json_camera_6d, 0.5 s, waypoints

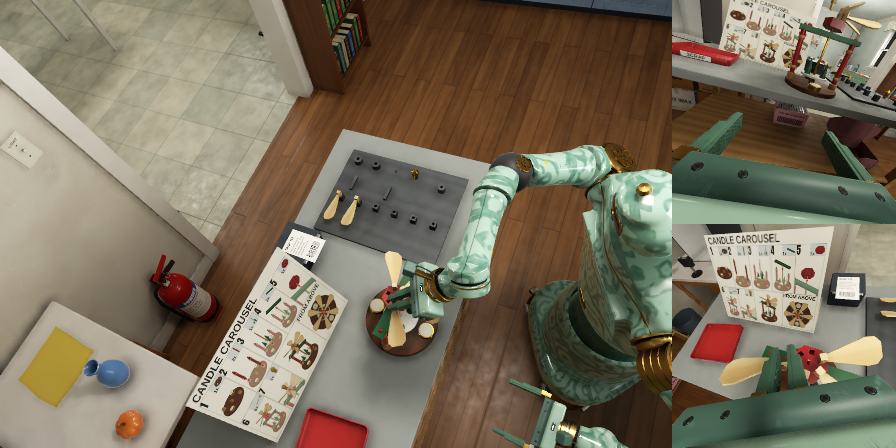R 132 177 1023, -60 37 71, 0 -89 46, 10. L 415 445 1106, -82 -26 51, 45 -85 29, 110. Base. Camera 1263, -20 -45 -87
{"right": {"position": [0.132, 0.177, 1.023], "rotation": [-0.802, -0.276, -0.530, 0.001, -0.888, 0.460], "gripper": 0.010}, "left": {"position": [0.415, 0.445, 1.106], "rotation": [-0.361, -0.468, -0.806, 0.447, -0.846, 0.291], "gripper": 0.110}, "base": [0.000, 0.000, 0.000]}

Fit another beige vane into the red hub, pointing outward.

{"right": {"position": [0.135, 0.165, 1.032], "rotation": [-0.778, -0.319, -0.541, 0.017, -0.872, 0.490], "gripper": 0.000}, "left": {"position": [0.415, 0.445, 1.106], "rotation": [-0.362, -0.468, -0.806, 0.447, -0.846, 0.291], "gripper": 0.110}, "base": [0.000, 0.000, 0.000]}
